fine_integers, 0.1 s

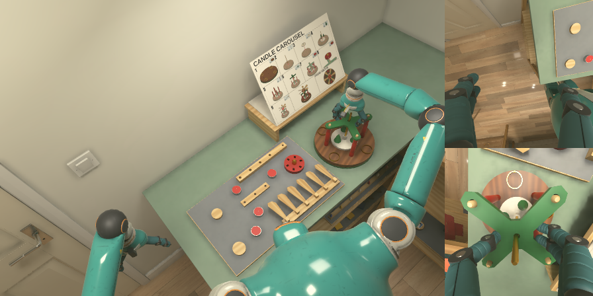R 501 -451 164, 3 -3 -100, 84 54 1, 55, tips 0 -37 145, 12 36 147, -12 36 147. L 270 418 314, 1 1 -100, 0 -100 -1, 126, tips 0 75 145, 12 -74 147, -12 -74 147. Base. Camera -161 193 1286, 56 -11 -82, -38 -92 -14
50110,-45106,16425,14932,27246,-155,5549,0,-3672,14542,1151,3581,14659,-1151,3593,14729,27033,41813,31378,-31344,-2,-103,12610,0,7514,14545,1151,-7404,14655,-1152,-7405,14655,0,0,0

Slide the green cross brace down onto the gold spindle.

50128,-45021,16095,14919,27245,-150,4076,0,-2319,14327,1152,2618,14532,-1152,2662,14598,27008,41820,31414,-31345,-2,-108,12610,0,7514,14545,1152,-7404,14655,-1152,-7405,14655,13,7,-1
